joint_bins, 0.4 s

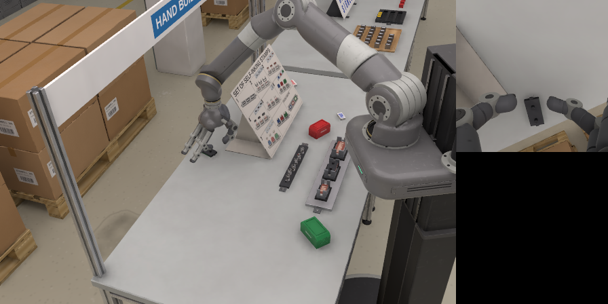R joints 59 63 25 80 -46 52 -64, 525 -429 932, -1 1 -100, 88 47 0, 43, tips 0 -34 158, 30 123 159, 0 32 160, -30 125 157. Torso joints 944. Base. Camera 540 1064 2028, -3 -80 -60, -99 9 -7

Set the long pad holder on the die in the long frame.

122 160 134 59 119 168 50 71 128 128 128 128 128 128 128 128 128 128 128 128 128 128 128 128
